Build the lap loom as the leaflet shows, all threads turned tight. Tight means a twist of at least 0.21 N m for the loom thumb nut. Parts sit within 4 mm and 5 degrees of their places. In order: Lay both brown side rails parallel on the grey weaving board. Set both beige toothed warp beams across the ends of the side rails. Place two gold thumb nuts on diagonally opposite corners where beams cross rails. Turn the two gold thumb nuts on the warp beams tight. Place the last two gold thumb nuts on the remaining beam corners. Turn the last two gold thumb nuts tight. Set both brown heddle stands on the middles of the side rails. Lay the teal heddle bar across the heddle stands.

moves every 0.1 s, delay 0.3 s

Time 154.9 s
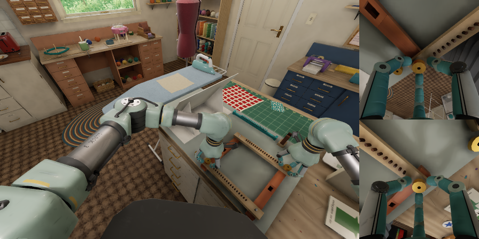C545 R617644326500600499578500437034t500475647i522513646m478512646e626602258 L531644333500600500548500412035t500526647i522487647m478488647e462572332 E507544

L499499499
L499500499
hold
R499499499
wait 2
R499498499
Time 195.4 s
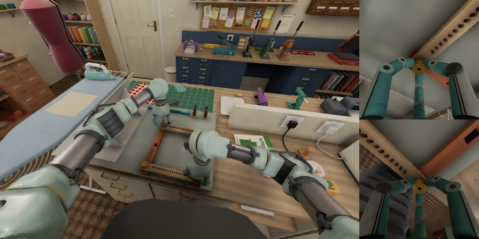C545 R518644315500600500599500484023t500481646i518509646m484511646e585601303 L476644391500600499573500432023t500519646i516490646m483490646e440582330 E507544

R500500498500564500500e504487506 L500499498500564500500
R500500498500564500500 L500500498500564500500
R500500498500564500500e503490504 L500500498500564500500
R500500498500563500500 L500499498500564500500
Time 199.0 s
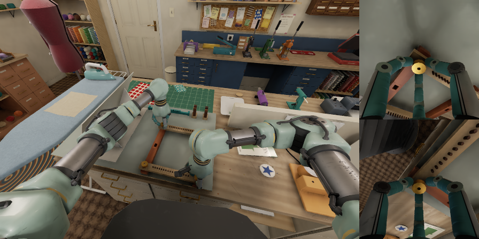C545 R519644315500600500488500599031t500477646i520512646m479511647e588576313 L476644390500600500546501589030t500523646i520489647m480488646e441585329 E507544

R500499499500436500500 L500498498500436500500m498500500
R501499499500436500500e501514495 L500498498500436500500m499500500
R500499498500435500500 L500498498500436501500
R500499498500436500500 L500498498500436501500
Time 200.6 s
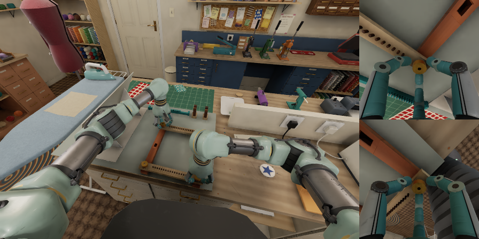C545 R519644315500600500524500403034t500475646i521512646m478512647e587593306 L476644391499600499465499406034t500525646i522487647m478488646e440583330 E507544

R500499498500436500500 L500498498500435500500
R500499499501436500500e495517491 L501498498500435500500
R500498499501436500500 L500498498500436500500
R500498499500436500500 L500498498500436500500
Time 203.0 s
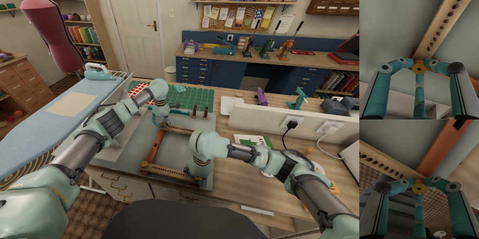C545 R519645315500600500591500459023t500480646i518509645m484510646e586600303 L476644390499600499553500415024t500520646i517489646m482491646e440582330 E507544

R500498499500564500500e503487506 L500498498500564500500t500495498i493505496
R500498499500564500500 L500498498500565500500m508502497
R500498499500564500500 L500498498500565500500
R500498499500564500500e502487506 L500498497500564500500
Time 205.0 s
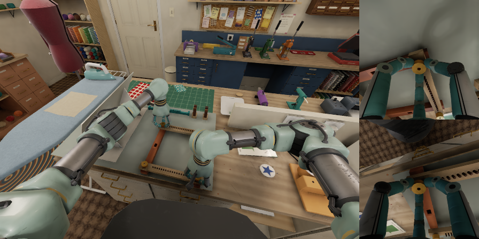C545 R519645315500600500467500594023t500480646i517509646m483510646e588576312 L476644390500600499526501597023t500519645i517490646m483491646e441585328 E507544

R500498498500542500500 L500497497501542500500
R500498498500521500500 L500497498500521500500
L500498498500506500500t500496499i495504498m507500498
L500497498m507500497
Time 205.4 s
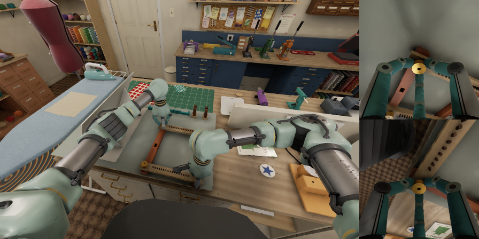C545 R519645315500600500537500593023t500480646i517509646m483510646e587572314 L476644390500600500583500556023t500519645i517490646m483491646e441586328 E507544

hold
Rt500503499i496499499m504496498 L499497498500499500500t500497499i496503498m506501498
R500498499500498500500t500501500i499499500m501499500 L499497498500497500500t500499499i498501499m502501499
R500498499500495500500t500499500i501500500m499500500 L500497498500494500500t500501500i501500500m499500500
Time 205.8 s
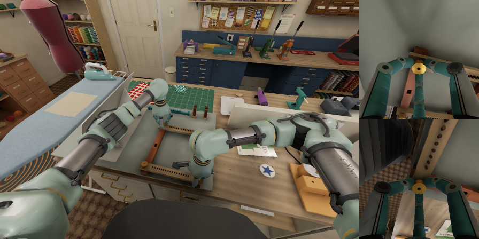C545 R519644315500600500542500591023t500480646i517509646m483510646e587572314 L476644390500600499586500551024t500520646i517490646m483490646e442586328 E507544

R500498498500485500500t500498500i502501500m498501500e502506498 L500497497500485500500t500502500i502499500m498500500
R500497498500474500500t500497500i502502500m498501500 L500497497500474500500t500503500i503499500m497499500
R500498498500459500500 L500497497500459500500
R500498499501447500500t500499500 L500497498500447500500i501499500m498499500e503494502
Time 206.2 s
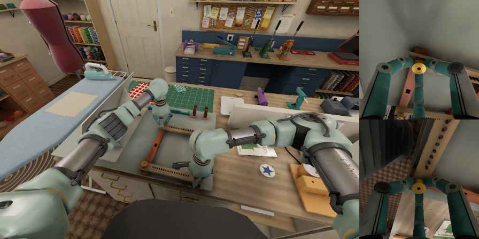C545 R519644315500600500536500593026t500479646i518510646m482510646e587572314 L476644390500600499582501557027t500521646i519489646m481489646e442586329 E507544

R500499499500439500500i501500500m498501500e503513496 L500498498500439500500t500501500i501499500
R500499499500436500500t500499500i501501500 L500498498500437501500t500502500i501499500m499499500
R500499499500436500500i502501500m498501500 L500499497500436501500
R500499499500436500500t500498500e503514495 L500498498500436501500
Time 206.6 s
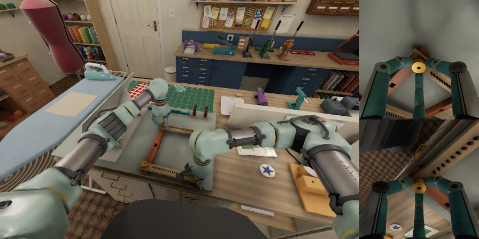C545 R519644315500600500478500598030t500477646i520511646m480511646e588575313 L476644391500600499537501593031t500523646i520488646m479488646e441585329 E507544

R501498499500436500500m499501500 L500498498501436500500t500501501
R500499498500436500500 L499498498501436500500
R500499498501436500500 L500498497500436500500i501500500
R500499498501436500500e501513495 L499498497500435500500
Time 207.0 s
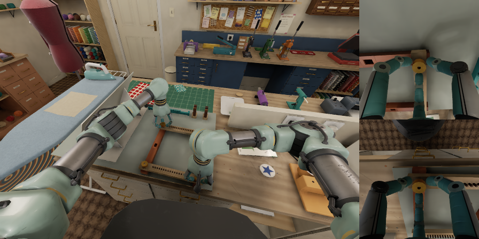C545 R519644315500600500415500553033t500475646i521512646m479512646e588580311 L476644391500600499460501592034t500525646i521487646m479488646e441584329 E507544

R500499499500436500500 L500498498500435500500
R500499499500436500500e500516494 L500498498500436500500
R500499499500436500500 L500498498500436500500
R500499499500436500500e500517493 L500498498500436500500
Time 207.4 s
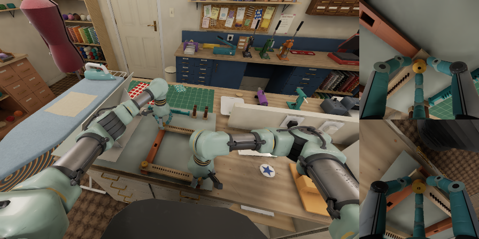C545 R519644315500600500403500477034t500475646i522512646m478513646e589583310 L476644390500600500407500536035t500526647i522487646m479488646e440584329 E507544

R500498499500436500500 L500498498500436500500
R500498499500436500500 L500498498500436500500
R500499499501436500500e498515494 L500498497500436500500e503494502
R500499498501436500500 L500498497500436500500
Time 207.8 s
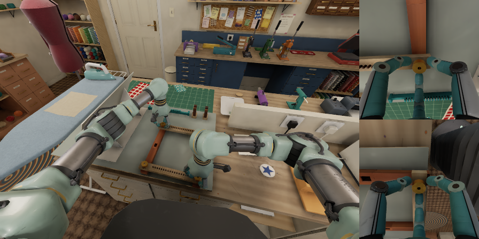C545 R519644315500600499447500415034t500475646i522512646m478513646e588589308 L476644391500600500409500459035t500526647i522487646m479488646e440584329 E507544

R500499498500436500500e497518492 L499498498500436500500
R500498499500436500500 L500498498500436500500
R500499499500436500500 L500498498500436501500
R500499499501436500500e496516492 L500498498500436501500
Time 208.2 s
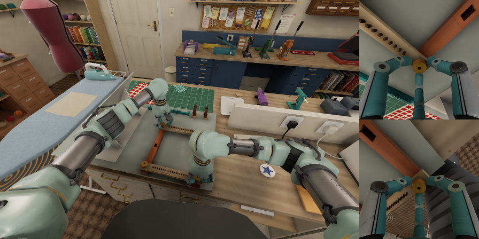C545 R519644315500600500523500403034t500475646i522512646m478513646e588593306 L476644390500600499464500407035t500526647i522487646m479488646e440583330 E507544

R500499499501436500500 L500498498500436500500
R500499498500436500500e495519491 L500498498501435500500
R500499499500436500500 L500498498501435500500
R500499499500436500500 L500498497500436500500
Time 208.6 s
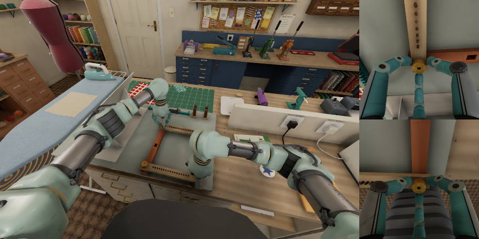C545 R519644315500600500585500448034t500475646i522512646m478513646e586599303 L476644390500600499541499409035t500526647i522487646m479488646e440582330 E507544

R500499499500436500500e493517491 L500498498500436500500
R500498499500439500500 L500498498500440500500
R500499498500458500500 L500498498500458500500
R500498499501479500500 L500498497500479500500
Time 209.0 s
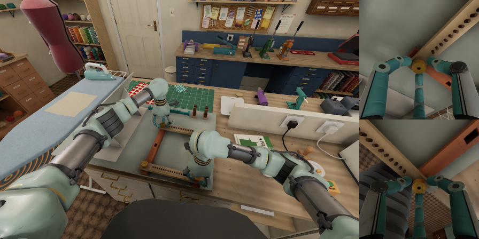C545 R519644315500600500597500524034t500475646i522512646m478513646e585604301 L476644390500600499594500465035t500526647i522487646m479488646e439581330 E507544

hold
hold
R500499499500500500500
hold
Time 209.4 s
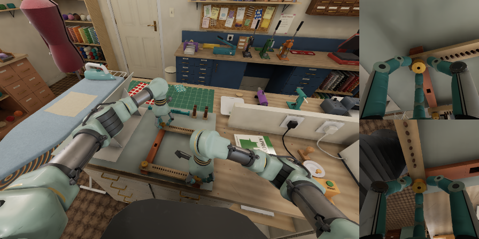C545 R519644315500600500581500558034t500475646i522512646m478513646e583607299 L476644390500600499600500502035t500526647i522487646m479488646e439581330 E507544

hold
R500499499500502500500t500503500i497498500m503498500 L500498498500502500500t500495500i497502501m503501501
R500498499500506500500t500504500m504497500 L500498498500506500500i496502501m503502501
R500498499500515500500i496498500 L500498498500515500500t500494500i496502500m504502500
R500498499500526500500t500504500i496498500m504498500e502496502 L500498498501525500500t500498499i497502499
R500499498500541500500t500502500i497499499m503498499 L500499498501541500500t500494498i492504497m507504497
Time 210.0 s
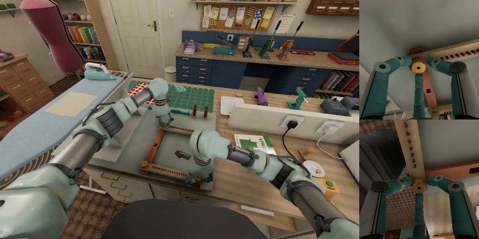C545 R519644315500600500583500556030t500477646i520511646m480512647e583607299 L476644390500600499600500499030t500522647i521488647m480488647e439581330 E507544

R500499498500553500500t500505498i494496497m507496497 L500498498500553500500t500491496i489507495m511506495
R500499499500561500500i493496497m507495496e506486507 L500498498500561500500t500492497i490506495m510505495
R500499499500564500500t500506498i492496497m507494497 L500498498500564500500
R500498499500565500500e505487507 L500498498500564500500i492506496m509504496
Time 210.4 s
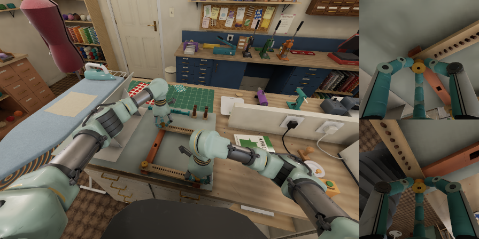C545 R519644315500600500599500516025t500479646i518510646m483511646e585603301 L476644390500600500590500457023t500519646i517490646m483491646e439581330 E507544

R500498499500564500500i492497497m507494497 L500498498500564500500t500495498i494505497m507503497
R500499498500564500500 L500498498500564500500
R500498499500564500500e504487506 L500498498500565500500m508503497
R500499499500564500500i492496496m508494496 L500498498500565500500
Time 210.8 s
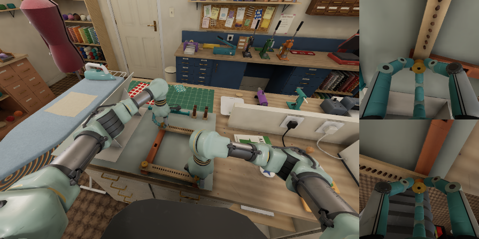C545 R519644315500600500581500441023t500480646i517509646m483510646e586598304 L476644390500600500534500406023t500519646i517490646m483491646e440582330 E507544

R500499499500564500500t500506497 L500498498500564500500
R500499499500564500500i491496496e503486506 L500498498500564500500
R500498499500565500500 L500498498500564500500
R500498499500565500500e502488505 L500498498500565500500
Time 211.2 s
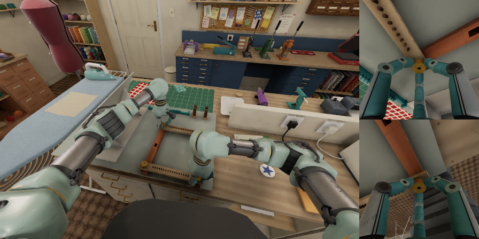C545 R519644315500600500516500401023t500480646i517509646m483510646e588592306 L476644390500600500457500410023t500519646i517490646m483491646e440583329 E507544

R500498499500564500500t500507497m509494495 L501498498500564500500
R500498499500564500500i491496496e501490504 L501497498500564500500
R501498499500564500500 L501497497500564500500
R501498499500565500500 L500498497500565500500t500493497i493506496
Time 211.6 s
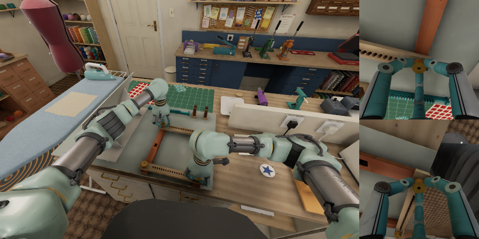C545 R519644315500600500440500420023t500480646i517510646m483510646e588587309 L476644391500600500406500467023t500519646i517490646m483491646e440584329 E507544

R501498498500564500500i490495495e500488504 L500498497500565500500m509503496
R500498498500564500500t500507497m510493495 L500498498500564500500t500494498i494505497m508502497
R500498498500564500500 L500497498500564500500m508503497
R500498499500565500500e500489504 L500497498500564500500t500493497i493506496
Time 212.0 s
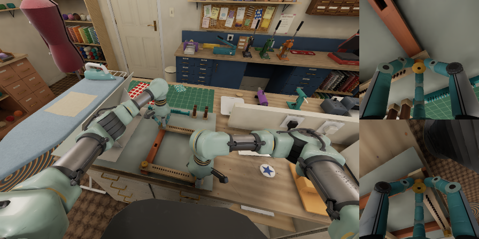C545 R519644315500600500401500486023t500480646i517510646m483510646e589583310 L476644390500600500410500544023t500519646i517490646m483491646e441585329 E507544

R500498499500565500500 L500498497500565500500i492506496
R500498499500564500500 L500498497500564500500
R500498498500564500500e500491503 L499497497500564500500
R500498498500564500500 L499497497500564500500
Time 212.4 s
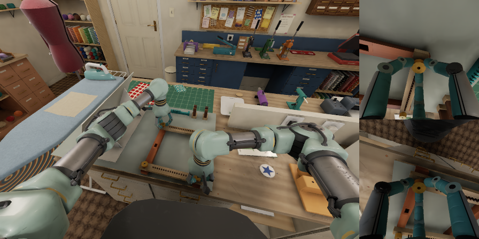C545 R519644315500600500427500568023t500480646i517510646m483510646e588579312 L476644390500600500477500597023t500519646i517490646m483490646e441585329 E507544

R500498498500564500500 L499497497500565500500
R500498498500564500500e500489503 L500497498500565500500
R500498498500561500500 L500497498500561500500
R500498498500543500500 L500497498500542500500
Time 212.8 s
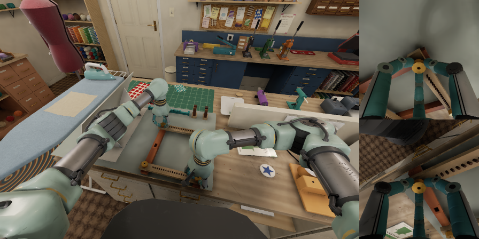C545 R519644315500600500486500599023t500480646i517510646m483510646e588574313 L476644390500600499544501590023t500519646i517490646m483490646e441586328 E507544

L500497498500521500500
hold
hold
hold
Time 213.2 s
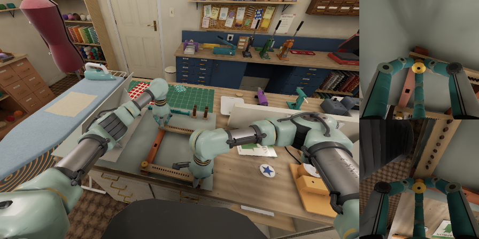C545 R519644315500600500542500591023t500480646i517510646m483510646e587571314 L476644390500600499586501552023t500519646i517490646m483490646e442586328 E507544

R500498499500498500500t500504499i495498498m505497498 L500497498501498500500t500497499i496503498m504502498
R500498498500494500500t500499500i499500500m501500500 L500497497501494500500t500501500i499500500m501500500
R500499498500485500500t500498500i501501500m499501500 L499498497500485500500t500502500i501499500m499499500
R500499498500474500500t500497500i503501500m498501500e503509497 L499498497500474500500t500503500i502499500m497499500
R500499498500459500500t500497500m498502500 L500498497500459500500t500503500i503498500m496498500e503495502
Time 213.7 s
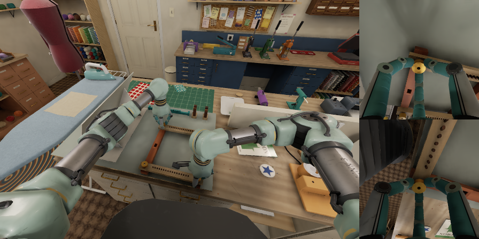C545 R519644315500600500541500591023t500480646i517510646m483510646e587571314 L476644390500600500585501552023t500519646i517490646m483490646e442586328 E507544

R500499498500447500500t500499500 L500499497500447500500t500503500i503498500
R500499499501439500500 L500499498500439500500
R500499499500437500500t500499500i501501500m498501500e503512496 L499499498500436500500t500502500
R500499500500436500500i502501500 L500498498500436500500
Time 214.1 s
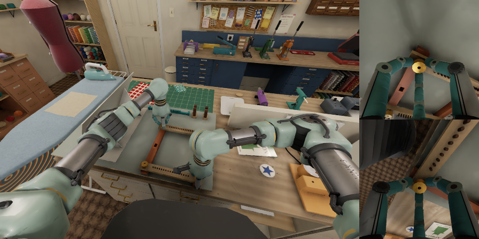C545 R519644315500600500507500600029t500477646i519511646m481511647e588574313 L476644390500600500562501579030t500522646i520489647m480488647e441585329 E507544

R500499499500436500500m498501500 L500498498500436500500i501500500
R500499499500436500500t500499501e502514495 L500498498500436500500
R500499498500436500500i501501501 L499498497500435501500
R500499498500436500500 L500498497500435501500
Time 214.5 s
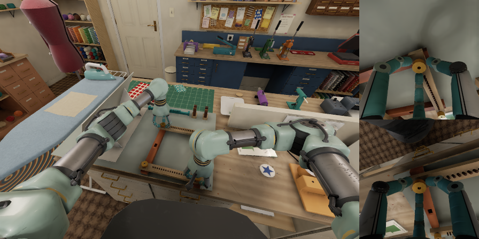C545 R519644315500600500435500576032t500476646i521512646m479512647e588578312 L476644390500600499489501599034t500525646i521488647m479488647e441585329 E507544

R501498499500435500500 L500498498500436501500
R500499499500435500500e500514495 L500498498500436500500
R500499499500436500500 L500498498501436500500
R500499499500436500500 L500498498501435500500
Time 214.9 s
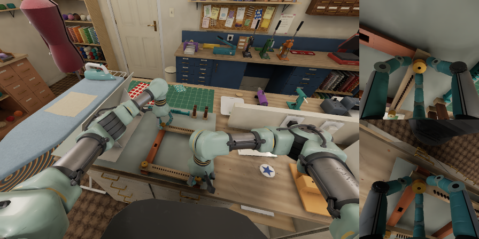C545 R519644315500600500400500497034t500475647i522513647m478513647e588582311 L476644390500600499416500554034t500525646i522488647m479488647e441584329 E507544

R500498499501436500500e500514494 L500498498500436500500e503494502
R500499499501436500500 L500498498500436500500
R500499498500436500500 L499498498500436500500
R500499499500436500500e499516493 L500498497500435500500
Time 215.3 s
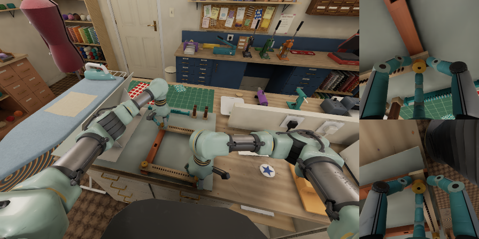C545 R519644315500600500425500434034t500475647i522513647m478513647e588586309 L476644390500600500401500488034t500525646i522488647m479488647e440584329 E507544

R500498499500435500500 L500498497500435500500
R500499499500436500500 L500498497500436500500
R500499499500436500500e498516493 L500498498500436500500
R500499499500436500500 L500498498500436500500
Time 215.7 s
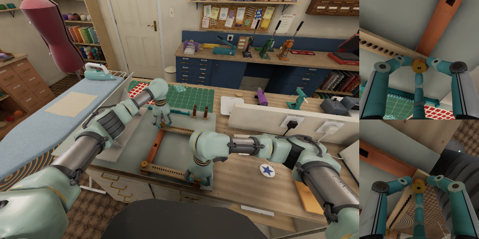C545 R519644315500600500494500400034t500475647i522513647m478513647e588592307 L476644390500600499439499421034t500525646i522488647m479488647e440583330 E507544

R500499498500435500500 L500498498500436500500
R500498498501435500500e496517491 L500498498500436500500
R500498499500436500500 L500498498500436501500
R500499498500436500500 L500498498500435501500
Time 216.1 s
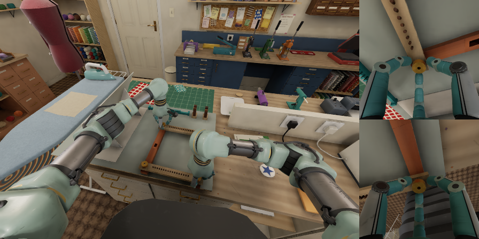C545 R519644315500600500567500425034t500475647i522513647m478513647e587596305 L476644390500600499513499401034t500525646i522488647m479487647e440582330 E507544

R500499499500436500500e494518491 L500498498501435501500
R500499499500436500500 L500498498501436500500
R500499499500440500500 L500498498501440500500
R500499499500458500500 L500498497500458500500
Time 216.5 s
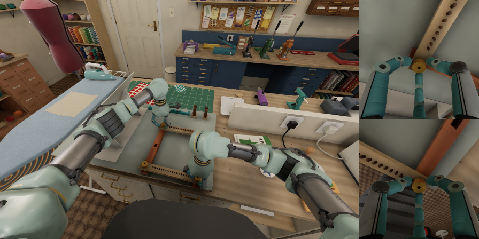C545 R519644315500600500600500495034t500475647i522513647m478513647e585602302 L476644390500600499580500440034t500525646i522488647m479487647e440582330 E507544

R500499499500479500500 L500498498500478500500
hold
hold
hold
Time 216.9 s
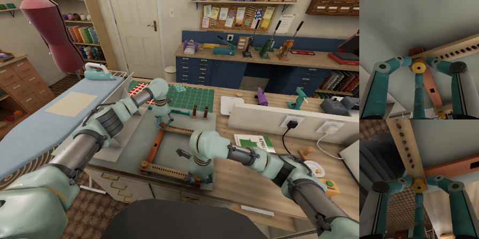C545 R519644315500600500583500556034t500475647i522513647m478513647e584606300 L476644390500600499600500500034t500525646i522488647m479487647e439581330 E507544

R500499498500502500500t500505500i496497500m504497500 L500499497500503500500t500496500i496502500m504502500
R500499498500506500500t500506500i495497500m505497500 L500499497500506500500i495502500m505503500
R500498499501515500500i495497500e500500500 L499498497500515500500t500496500i495502500
R500498499501526500500t500504498i495498498m504498498 L499498498500526500500t500499500i497501499m502502499
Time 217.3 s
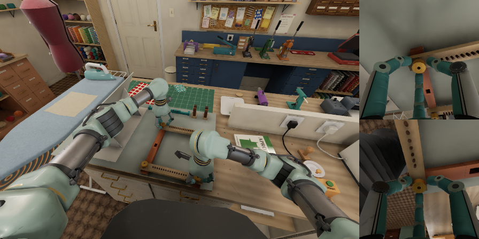C545 R519644315500600500582500558033t500476647i522513647m479513647e584606300 L476644390500600499600500502033t500524646i522488647m479488647e439581330 E507544

R500498499500541500500t500506497i492496496m507496496 L500498498500541500500t500496498i494504497m506503497
R501499499500553500500t500504498i494498497m504497498e505488506 L500498498500554500500t500494498i493505496m508504496
R501498499500561500500t500504498i493497497m504496498 L501498498500561500500m507503497
R501498499500564500500t500505498i492497497m505496498 L501497498500564499500i494506497
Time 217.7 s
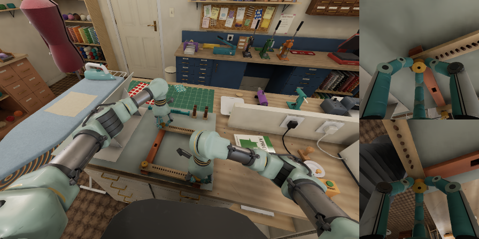C545 R519644315500600500597500525024t500481646i518510647m483510646e585604301 L476644390500600499594500466024t500521646i517489646m483491646e439581330 E507544

R501498499500564500500t500506497i491497496m506495497e505486507 L501498498500564499500m507503497
R500498499500564500500t500507497m507495497 L501498498500564500500t500494498i494507497
R500498498500564500500 L501498497500564500500
R500498498501565500500e504487506 L500497497500565500500t500494497m508503497
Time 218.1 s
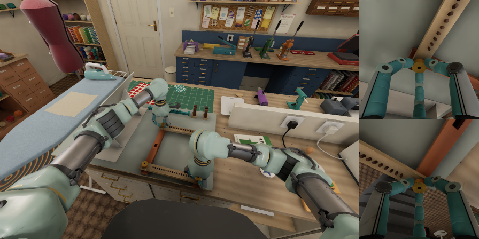C545 R519644315500600500591500458023t500480646i518509646m483510646e587598303 L476644390500600499552499415023t500520646i517489646m483491646e440582330 E507544

R500498498501565500500 L500497497500565500500
R500498498500564500500i491496496 L500497497500565500500i493507496
R500498498500564500500e503487506 L500498497500564500500i493508496
R500498498500564500500 L500497497500564500500m509503496e505498501
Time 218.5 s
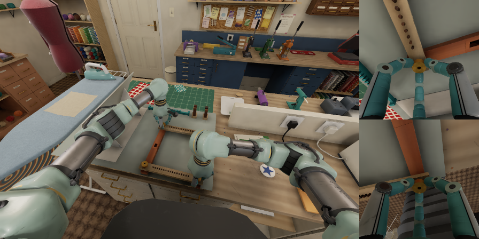C545 R519644315500600500534500406023t500481646i518509646m483510646e588594306 L476644390500600499476499403023t500520646i517489646m483491646e440583329 E507544

R500498499500565500500i491497496 L500497498500564500500t500493497
R500498499500565500500 L500497498500565499500i492508496m510504496
R500498499500565500500e502489504 L500498498500565499500t500492497i491508495
R500498499500564500500 L499498497500565500500
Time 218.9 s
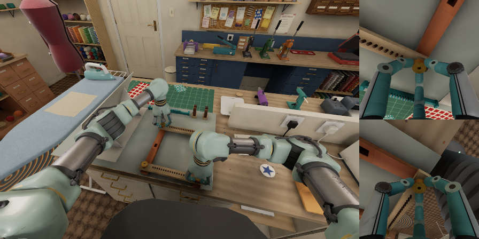C545 R519644315500600500458500409023t500481646i518509646m483510646e588588308 L476644390500600499414499449023t500520646i517489646m484491646e440583329 E507544

R500498499500564500500 L499497497500564500500
R500498499500564500500i490496496m507494496 L499497498500564500500
R500498499500564500500e500489504 L500497498500564500500
R500498498500565500500t500508497i489496495m508493495 L500498498500564500500
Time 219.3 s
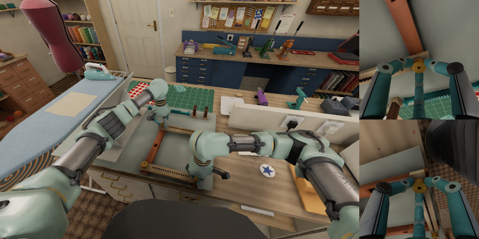C545 R519644315500600500406500467023t500481646i518509646m483510646e588584310 L476644390500600499403500526023t500519646i517489646m484491646e440584329 E507544

R500498498500565500500 L500497498500565500500
R500498499500565500500e500490503 L499497498500565500500
R500498499500564500500i489495495 L499497498500565500500
R500498499500564500500t500506498i491496496m507494497 L499498498500564500500
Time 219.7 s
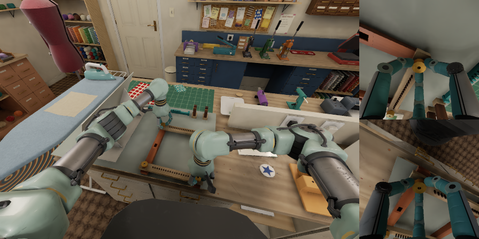C545 R519644315500600500410500544022t500481646i517510646m483509646e588579312 L476644390500600499450501587023t500519646i517489646m484491646e441585329 E507544

R500498499500564500500e500491503 L500498497500564499500
R500498499500564500500 L500498497500564499500
R500498499500565500500t500507497 L500497498500565499500
R500497499500561500500e500492502 L500497498500561500500
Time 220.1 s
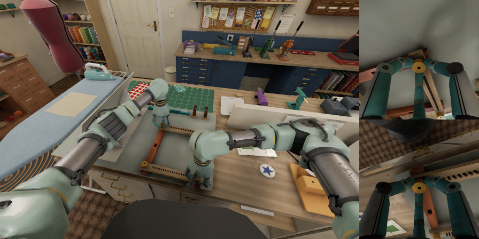C545 R519644315500600500468500595023t500481646i517510646m483509646e588575313 L476644390499600499526501596023t500519646i517489646m484491646e442585329 E507544

R500498498500543500500i492497497m506496497 L501497498500543500500
Rt500506498
hold
Rt500505498
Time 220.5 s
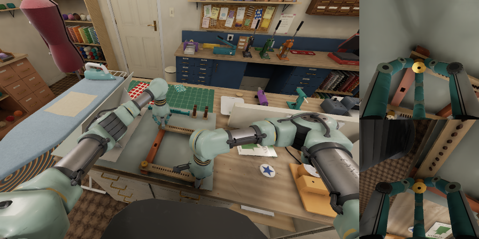C545 R519644315500600500538500592023t500481646i517510646m483509646e588572314 L476644390500600499584501555023t500519646i517489646m484491646e442586329 E507544

Ri492497497m505495497
Ri493498497m504496498
Rt500504498
Ri494498497 Li492509495
L500496497
Ri493497497
Rt500505498i492497497m506495497
